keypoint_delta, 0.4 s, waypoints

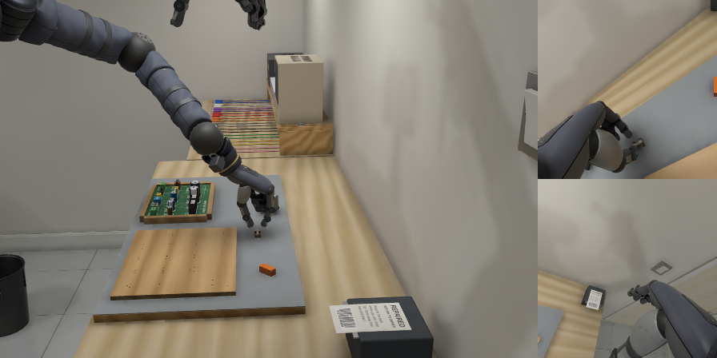R -72 57 814, 0 100 0, 96 0 -27, 96, tips 15 -12 123, 21 106 124, 4 106 125, -13 107 122, -28 104 102. L -35 531 1197, 0 100 0, -99 0 -10, 6, tips 15 -32 124, 15 -62 125, 7 -43 74, -10 -40 66, -21 -39 60. Camera 585, -1 34 94, 100 2 0

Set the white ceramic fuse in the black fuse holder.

R500500500 L500518498506501501495501500t500496500i501504500m500500500r500500499l500500500
